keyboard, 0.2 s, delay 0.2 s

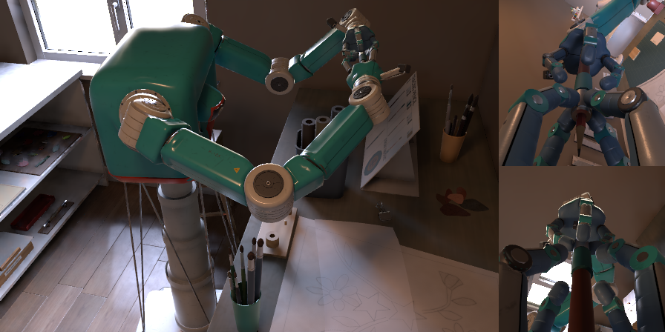R 263 486 1091, 13 -1 99, -34 94 5, 36, tips 0 -25 123, 25 0 123, 0 25 123, -25 0 123. L 271 484 1148, -9 1 -100, -96 27 9, 10, tips 0 11 122, 12 0 122, 0 -12 123, -12 0 122. Base. Camera 1031, -2 59 81, 100 4 0

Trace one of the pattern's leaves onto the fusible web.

R> x8 thumb 0 5 0 index -4 0 0 middle 0 -4 0 ring 6 0 0 L> x10 index 0 0 1
